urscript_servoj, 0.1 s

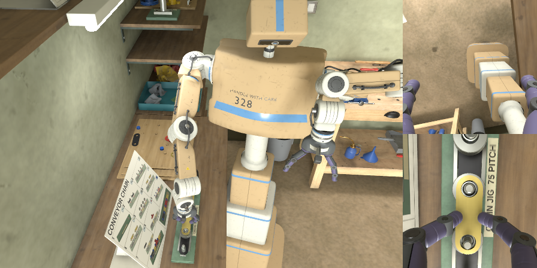R joints 67 -1 -120 29 -69 18 25, 379 -215 57, -25 -5 -97, -21 98 0, 19, tips 0 -17 146, 0 18 146. L joints 127 26 -103 108 -83 32 -100, 357 202 444, 0 0 -100, 0 -100 0, 126, tips 0 75 146, 0 -74 147. Torso joints 713. Base. Camera 1121 74 1160, -75 -23 -63, -28 96 0
servoj([1.1671, -0.0221, -2.0899, 0.5142, -1.1962, 0.3170, 0.4394]) # right
rq_move(217) # right
set_thumb([0.000, -0.017, 0.146]) # right
set_index([0.000, 0.018, 0.146]) # right
servoj([2.2126, 0.4501, -1.8051, 1.8808, -1.4518, 0.5606, -1.7456]) # left
rq_move(0) # left
set_thumb([0.000, 0.075, 0.146]) # left
set_index([0.000, -0.074, 0.147]) # left
set_torso([0.713])
set_base([0.000, 0.000, 0.0000])

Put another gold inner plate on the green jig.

servoj([1.1574, -0.0345, -2.1049, 0.4905, -1.1855, 0.3242, 0.4383]) # right
rq_move(248) # right
set_thumb([0.000, 0.004, 0.135]) # right
set_index([0.000, -0.014, 0.129]) # right
set_base([0.000, 0.000, 0.0001])
